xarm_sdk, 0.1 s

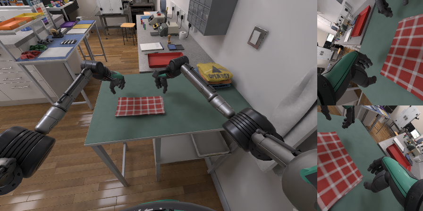R 644 -108 969, 0 -1 -100, 91 41 -1, 36, tips 15 21 124, 21 72 125, 4 72 125, -13 73 121, -28 74 109. L 669 134 971, 12 16 -98, -78 63 1, 36, tips 15 -21 124, 21 -73 126, 4 -72 125, -12 -73 122, -27 -75 109. Base. Head -8 45. Camera 92 -11 1423, 68 -10 -73, -14 -99 0
right.set_servo_cartesian([644.4, -107.5, 968.7, -179.5, 0.5, 113.9])
right.set_gripper_position(317)
right.move_thumb(14.7, 21.1, 124.4)
right.move_index(21.3, 71.9, 125.1)
right.move_middle(3.8, 72.0, 124.8)
right.move_ring(-12.6, 72.9, 121.4)
right.move_little(-27.7, 74.4, 109.2)
left.set_servo_cartesian([668.8, 134.0, 970.6, 179.7, 11.9, -128.8])
left.set_gripper_position(322)
left.move_thumb(14.7, -20.9, 124.1)
left.move_index(20.6, -72.8, 125.7)
left.move_middle(3.8, -71.8, 125.2)
left.move_ring(-12.5, -73.0, 121.6)
left.move_little(-27.3, -75.0, 109.3)
base.move(0.0, 0.0, 0.0)
head.move(-8.0, 45.0)

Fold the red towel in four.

right.set_servo_cartesian([639.8, -107.7, 973.2, -180.2, 0.4, 117.4])
right.set_gripper_position(369)
right.move_thumb(14.7, 18.1, 124.4)
right.move_index(21.3, 74.9, 125.1)
right.move_middle(3.8, 75.0, 124.8)
right.move_ring(-12.6, 75.9, 121.3)
right.move_little(-27.7, 77.4, 109.2)
left.set_servo_cartesian([659.9, 128.7, 975.2, 182.9, 11.4, -126.7])
left.set_gripper_position(243)
left.move_thumb(14.7, -25.9, 124.1)
left.move_index(20.6, -66.7, 125.7)
left.move_middle(3.8, -66.8, 125.2)
left.move_ring(-12.5, -68.0, 121.6)
left.move_little(-27.3, -71.0, 109.3)
base.move(0.1, 0.0, 0.0)
